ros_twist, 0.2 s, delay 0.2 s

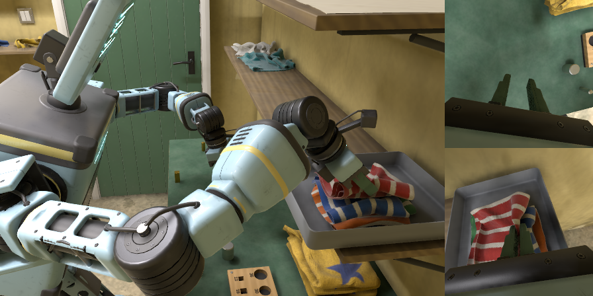R 696 -266 1216, 71 1 -70, 1 -100 0, 6. L 487 184 963, 27 -13 -95, -42 -91 0, 32. Base. Camera 359 -801 1600, 10 88 -47, 99 -11 0

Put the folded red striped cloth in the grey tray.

right_twist: {linear: {x: 0.000, y: -0.005, z: 0.000}, angular: {x: 0.00, y: 0.00, z: -0.04}}
right_gripper: {position: 0.013}
left_twist: {linear: {x: 0.000, y: 0.000, z: 0.000}, angular: {x: 0.00, y: 0.00, z: 0.00}}
left_gripper: {position: 0.032}
cmd_vel: {linear: {x: 0.000, y: 0.000}, angular: {z: 0.00}}
